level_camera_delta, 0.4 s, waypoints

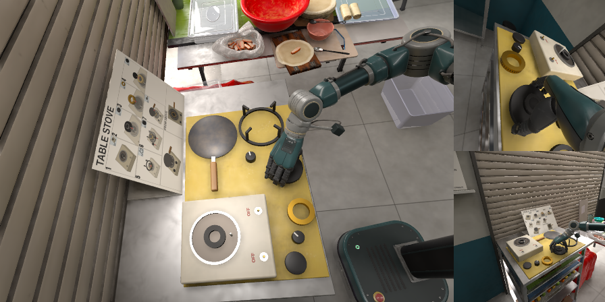R 109 741 307, 3 100 -2, -52 0 -85, 94, tips 22 -7 123, 22 102 125, 3 101 125, -15 96 123, -29 110 99. Base. Camera 1622, -10 88 46, 99 12 0

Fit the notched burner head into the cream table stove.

R486447483500522500485t497526500i500491502m501485500r503486501l500500500 B500500500
